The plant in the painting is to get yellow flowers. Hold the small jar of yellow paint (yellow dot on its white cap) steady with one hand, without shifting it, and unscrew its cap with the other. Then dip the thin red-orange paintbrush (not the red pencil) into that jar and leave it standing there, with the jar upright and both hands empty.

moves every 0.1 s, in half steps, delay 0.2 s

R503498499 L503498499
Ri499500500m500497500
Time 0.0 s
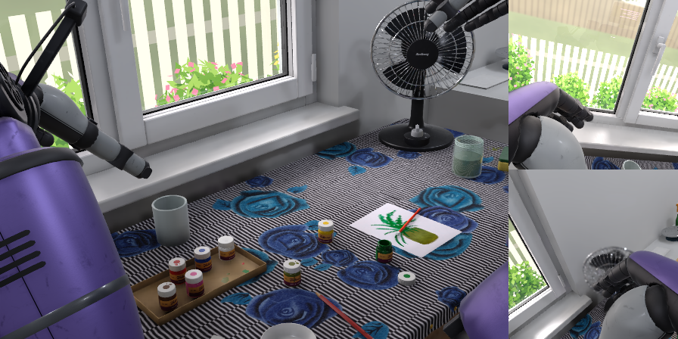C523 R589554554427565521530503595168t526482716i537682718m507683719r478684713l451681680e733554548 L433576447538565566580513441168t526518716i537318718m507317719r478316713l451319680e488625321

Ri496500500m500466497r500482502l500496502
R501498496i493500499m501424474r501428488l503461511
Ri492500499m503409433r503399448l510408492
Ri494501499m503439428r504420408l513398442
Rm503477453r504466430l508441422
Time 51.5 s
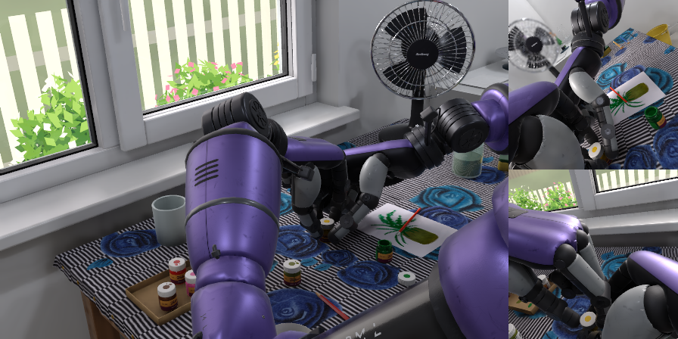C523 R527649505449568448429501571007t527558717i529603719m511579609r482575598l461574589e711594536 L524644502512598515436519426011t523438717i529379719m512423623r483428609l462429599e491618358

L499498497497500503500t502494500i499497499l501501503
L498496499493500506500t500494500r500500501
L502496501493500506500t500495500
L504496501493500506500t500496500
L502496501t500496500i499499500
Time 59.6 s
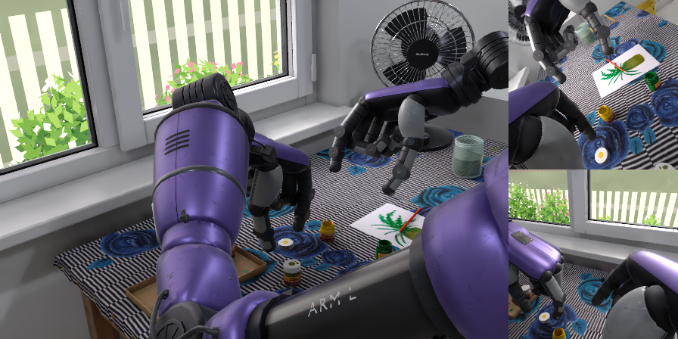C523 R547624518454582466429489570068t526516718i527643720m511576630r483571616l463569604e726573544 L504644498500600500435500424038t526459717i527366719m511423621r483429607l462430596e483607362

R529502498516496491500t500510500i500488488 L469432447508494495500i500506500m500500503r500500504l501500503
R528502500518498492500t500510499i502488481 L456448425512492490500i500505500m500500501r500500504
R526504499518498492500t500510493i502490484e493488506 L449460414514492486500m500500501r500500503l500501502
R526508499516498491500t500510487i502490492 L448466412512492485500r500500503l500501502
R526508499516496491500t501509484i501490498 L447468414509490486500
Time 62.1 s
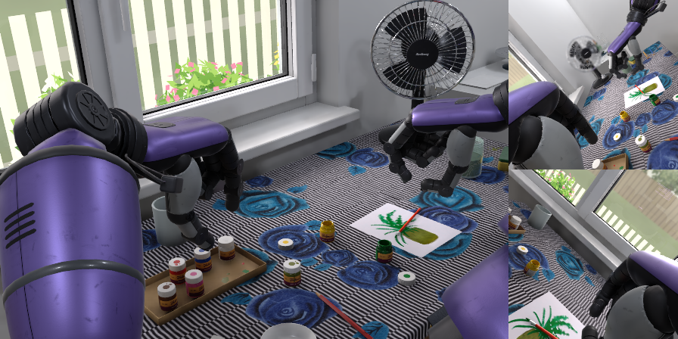C523 R575635524476595518421470553006t529559696i531605698m510576630r483570615l462568604e734571543 L477612453517594529453534419034t526460718i527375719m511424630r483429616l463432604e474611307

R495536502480500473500i501500500m499500500
R495536502481500476500e439486513
R497536501487502482500e451494509
R498534499495502492500
R501532498
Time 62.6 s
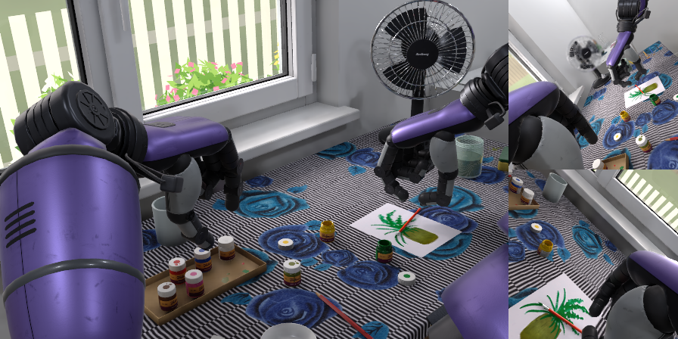C523 R575646524498600501417498556006t529559696i532605698m510576630r483570615l462568604e722568546 L477612454517594529453534419034t526460718i527375719m511424630r483429616l463432604e474611307

R503526499501500503500
R503520497
R503514499
R501510498
R501504498
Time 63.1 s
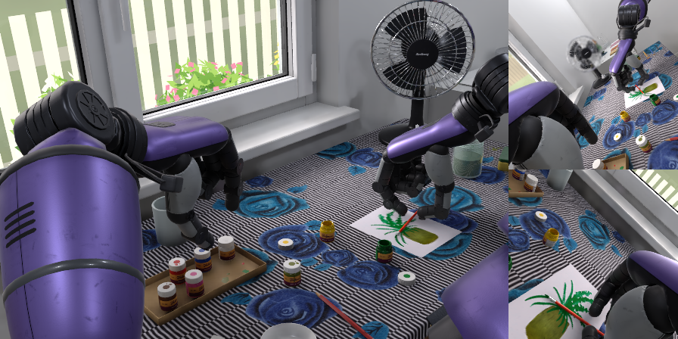C523 R575654524500600500418500557006t529559696i532605698m510576630r483570615l462568604e720571546 L477612454517594529453534419034t526460718i527375719m511424630r483429616l463432604e474611307

hold
Ri499501501
hold
Rt501504500i499497501m501500500
Rt500505500i499496500
Ri499495500
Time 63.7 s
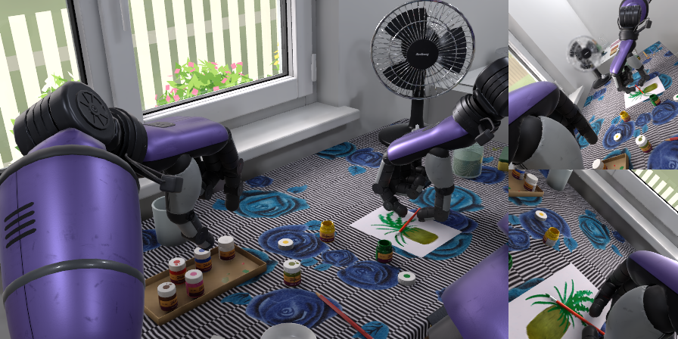C523 R575654524499600500418500557004t529560696i532604698m510576630r483570615l462568604e720571546 L477612454517594529453534419034t526460718i527375719m511424630r483429616l463432604e474611307

Rt500503500i500495500
hold
Rt500503500i500495500m500501501
Rt500503500i500495500
Rt500504500
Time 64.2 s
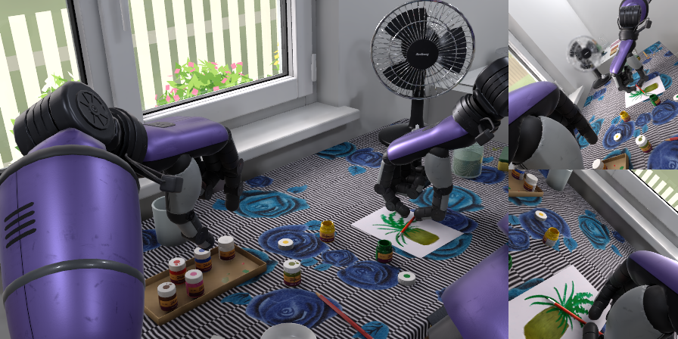C523 R575654524499600500418500557000t529565696i531599698m511575629r483570615l462568604e720571546 L477612454517594529453534419034t526460718i527375719m511424630r483429616l463432604e474611307

Rt500504500i501496501
Rt500504500i501496501
Rt500504500i500496500
R503504497t500505500i500495500
Rt500501499i500499499
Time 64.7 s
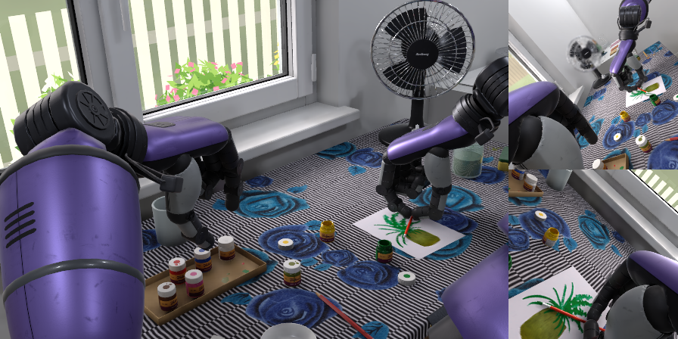C523 R575654524499600500418500557000t529570696i532593698m511576630r483570615l462568604e720571546 L477612454517594529453534419034t526460718i527375719m511424630r483429616l463432604e474611307

Rt501504497i501496498m500500498r500500498l501500498
Rt501506497i501494497m500499494r500500495l501501495
R501496498m500499494r500500495
R501494496m500500494r500500495l501501496
R501490496m500500494r500501495l501501496
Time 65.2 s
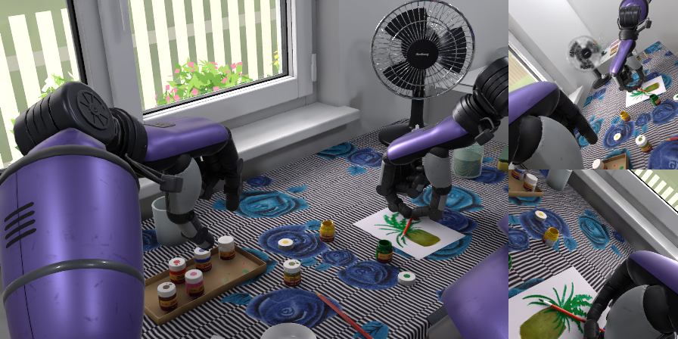C523 R575654524499600500418500557000t529570696i532593698m511576626r483570611l463569600e720571546 L477612454517594529453534419034t526460718i527375719m511424630r483429616l463432604e474611307

R503480497m500500494r500501495l501501496
R503472499m500500495r499501495l500501496
R501462498m500501495r499501496l500501496
R501456498
R500456500m500502497r500502498l500501498
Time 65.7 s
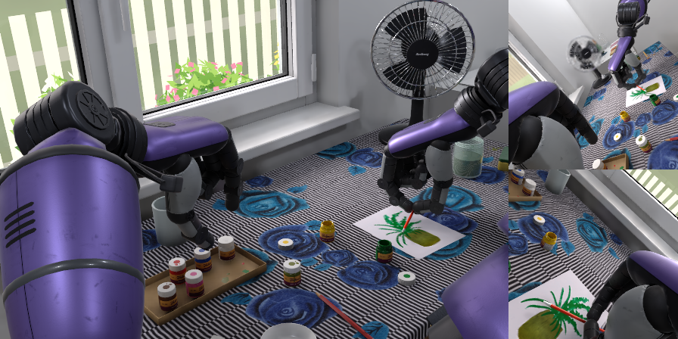C523 R575649524499600500418499557000t529570696i532593699m511576616r483571604l463571594e720570546 L477612454517594529453534419034t526460718i527375719m511424630r483429616l463432604e474611307

R501466498
R501482498r499502498
hold
Re484496502
hold
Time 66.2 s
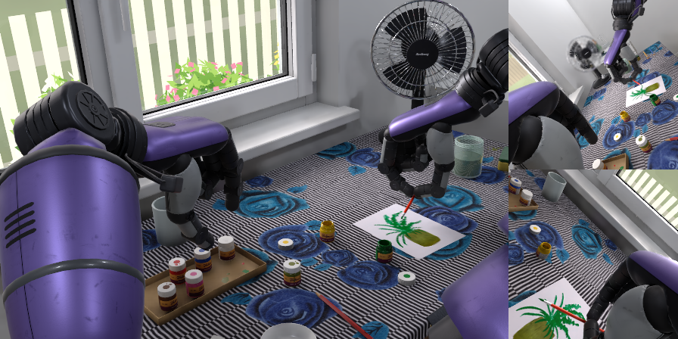C523 R575641524500600500418500557000t529570696i532593698m511578613r482573601l462572591e720566547 L477612454517594529453534419034t526460718i527375719m511424630r483429616l463432604e474611307

hold
R490488492507496498500
R476476489516490498500
R463464484525486497500
R457458484529484496500
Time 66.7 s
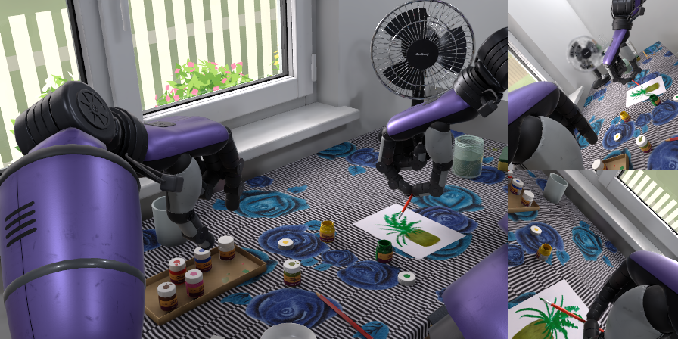C523 R572639523500600505416497554000t529570696i532592698m511578613r482574600l462572591e715565548 L477612454517594529453534419034t526460718i527375719m511424630r483429616l463432604e474611307

R455456483532482495500
R453458482532482495500e415482504
R454458480532482495500e418480501
R456458481531482497500e424482497
R457462484529482496500e431484495
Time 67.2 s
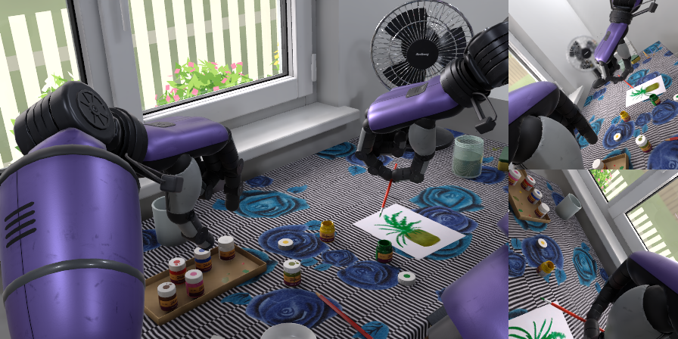C523 R561628521501595532409488539000t530571696i532592698m511578613r482574600l462572591e699562549 L477612454517594529453534419034t526460718i527375719m511424630r483429616l463432604e474611307

R457468484529482496500e436484495
R457472484531482497500e440482494
R457476484531482497500e443486491
R457480484529482498500e449488489
R459484484529482498500
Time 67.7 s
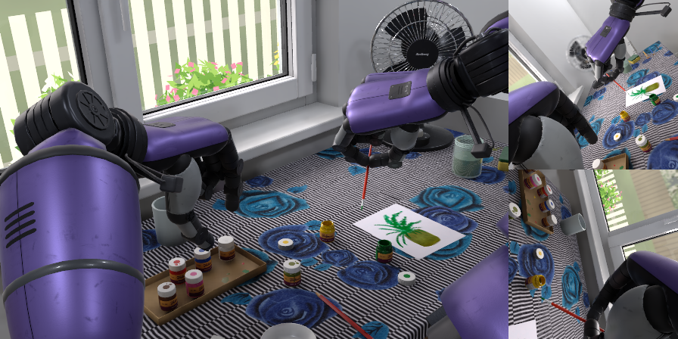C523 R548618519496581559403482518000t529571696i532592698m511578613r482574600l462572591e679555548 L477612454517594529453534419034t526460718i527375719m511424630r483429616l463432604e474611307

R459488484529482498500
R459492484529482498500
R458492486529480498500
R460494487529480498500e468486490
R462502488529482498500e468488490
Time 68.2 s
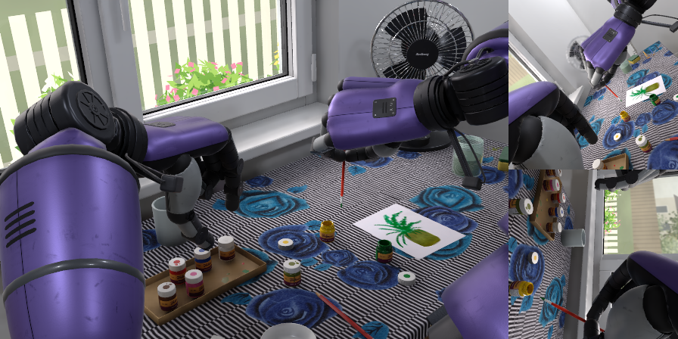C523 R535613517487561578401484497000t529571696i532592698m511578613r482574600l462572591e664552545 L477612454517594529453534419034t526460718i527375719m511424630r483429616l463432604e474611307

R462510488527482497500
R469516490520484497500
R481518495513488499500
R493512497506492500500
hold
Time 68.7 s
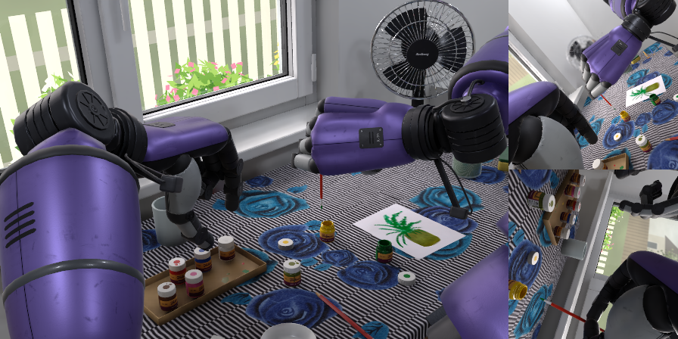C523 R523614515476538589403490478000t529571696i532592698m511578613r482574600l462572591e653550540 L477612454517594529453534419034t526460718i527375719m511424630r483429616l463432604e474611307

hold
hold
hold
hold
hold
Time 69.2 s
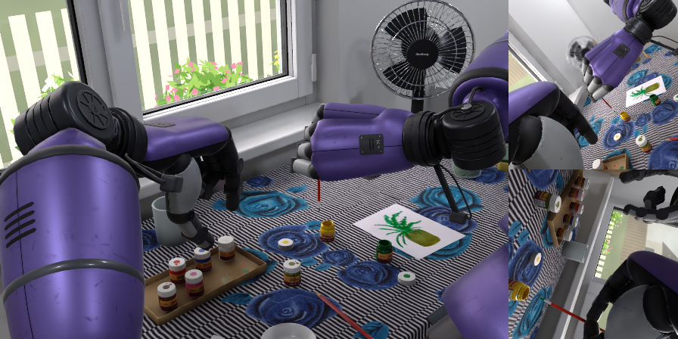C523 R523615515474538589403490476000t529571696i532592698m511578613r482574600l462572591e654550541 L477612454517594529453534419034t526460718i527375719m511424630r483429616l463432604e474611307

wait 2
R503502499494498493500
R503506497490496488500
R504510495488496487500
R505516493489498489500e507492505
R503518493e502502501
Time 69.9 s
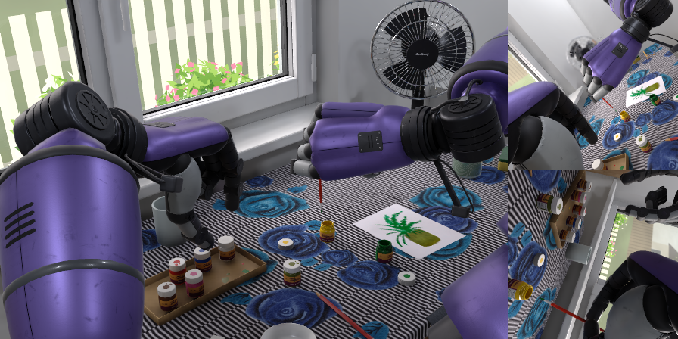C523 R524617514475544587403495475000t529571696i532592698m511578613r482574600l462572591e655547542 L477612454517594529453534419034t526460718i527375719m511424630r483429616l463432604e474611307

R503518493i500496499
R504520491497498501500
R503520493
R503518499496500499500
R502514501494500498500
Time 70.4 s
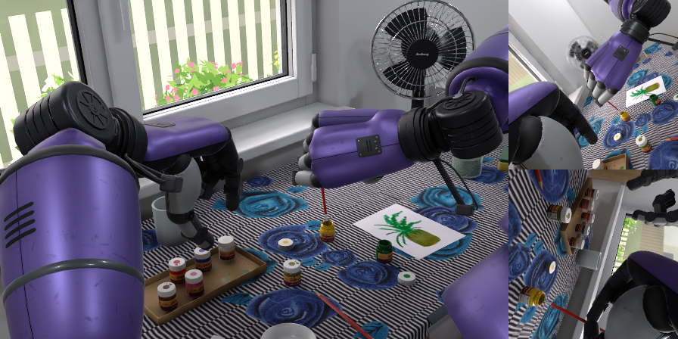C523 R524622513476548584403498474000t529571696i532591698m512578612r482574600l462572591e655548542 L477612454517594529453534419034t526460718i527375719m511424630r483429616l463432604e474611307

R501510503492500499500
R500510504490500498500
R498510506490500498500
R498508506492500499500
hold
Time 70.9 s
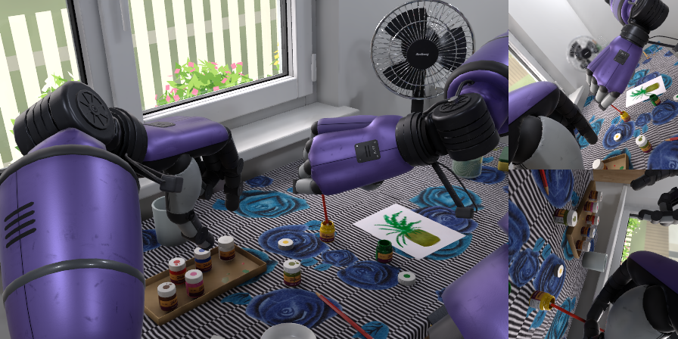C523 R524628513478554581403498475000t529571696i532591698m512578612r482574600l462572591e658550542 L477612454517594529453534419034t526460718i527375719m511424630r483429616l463432604e474611307

hold
hold
hold
hold
Rt500504498i500498499
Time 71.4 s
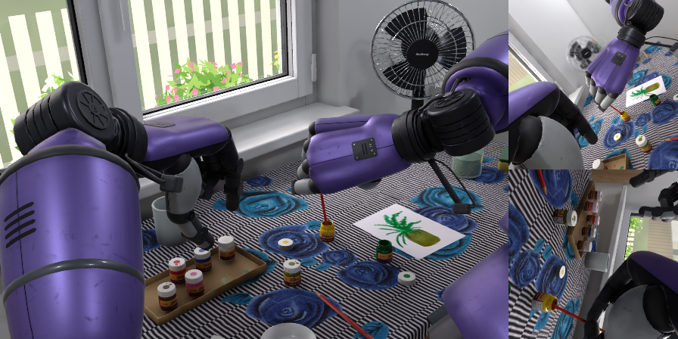C523 R524629514478557579403498475000t529571696i532591698m512578612r482574600l462572591e659551543 L477612454517594529453534419034t526460718i527375719m511424630r483429616l463432604e474611307

Rt500501500i500499500
Rt500499500i500501500l500500501
Rt500497500i500502500l500500501
Rt500496500i499504500l501500500
Rt500491500i498510500m500500504r501497504l501499503
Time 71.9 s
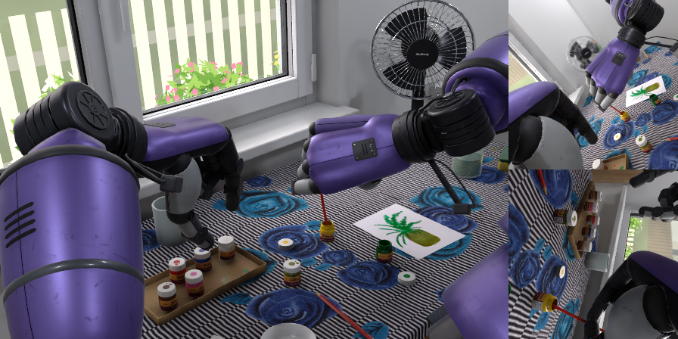C523 R524629514478557579403498475000t529570697i532592699m512578612r482574600l461572591e659551543 L477612454517594529453534419034t526460718i527375719m511424630r483429616l463432604e474611307

Rt500487500i498515500r501498508
Rt501490499m500496508r500499506l502496506
Rt500495499m500497508r500499503l501499505
Rt500499499m499500505r500500504l500499503
Rm499500504r500500504l500500503
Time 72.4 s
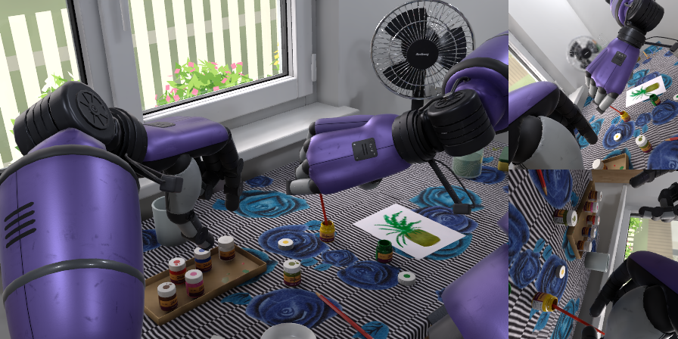C523 R524629514478557579403497475010t529556696i530608698m512575620r483571608l462569597e659551543 L477612454517594529453534419034t526460718i527375719m511424630r483429616l463432604e474611307

Ri500499499m500500504r500500504l501500503
Rm500500504r500500504l501500503
Rm500501504r500500504l501500503
hold
Rm500501503l501499502
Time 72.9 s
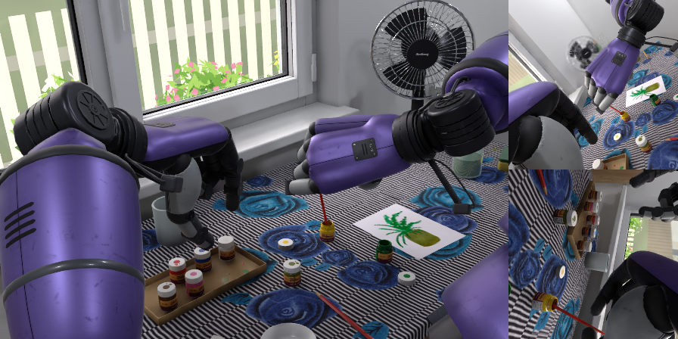C523 R524629514478557579403498475010t529555695i530609698m511575626r483571613l462569602e659551543 L477612454517594529453534419034t526460718i527375719m511424630r483429616l463432604e474611307

hold
hold
hold
hold
R505490487t500496500i499504500e494494500
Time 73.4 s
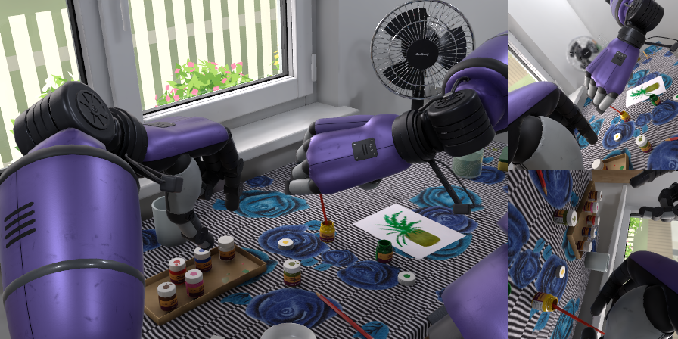C523 R524629514478557579403497475011t529555695i530609698m511575630r483571616l463568605e659551543 L477612454517594529453534419034t526460718i527375719m511424630r483429616l463432604e474611307

R509482476t499488502i498512503
R514472465498500499500t499487511i497520519
R519468462496498499500t497482522i497517521
R532458461487496499500t497483518i499508512e527478514
R546450464477492500500t499492508
